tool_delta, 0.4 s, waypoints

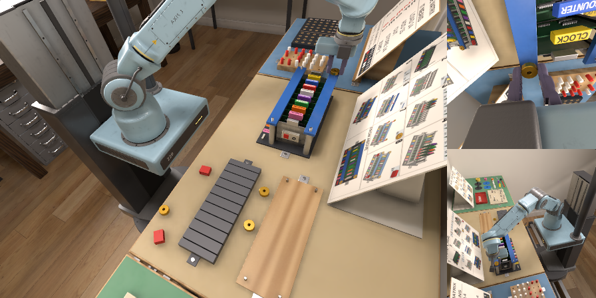R 297 455 662, 0 100 -1, -90 1 43, 24. Base. Camera 567, -9 76 65, 99 11 0

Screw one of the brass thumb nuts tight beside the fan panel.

R502499499501500520476 B500500500
